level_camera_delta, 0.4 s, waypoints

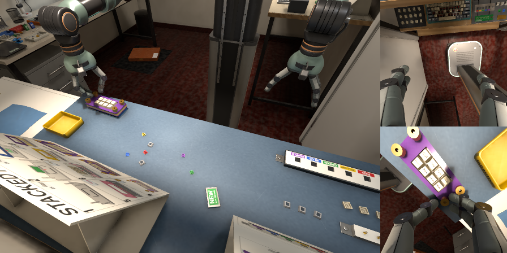R -361 416 558, 0 100 0, -87 0 -49, 20, tips 0 -19 146, 12 18 146, -12 18 147. L 321 409 501, 0 100 1, -87 -1 49, 126, tips 0 75 145, 12 -74 147, -12 -74 147. Base. Camera 471, -2 75 67, 100 3 0

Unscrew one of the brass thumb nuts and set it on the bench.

R500499497500603500501t500501500i500500500m500500500 L500500500 B500500500
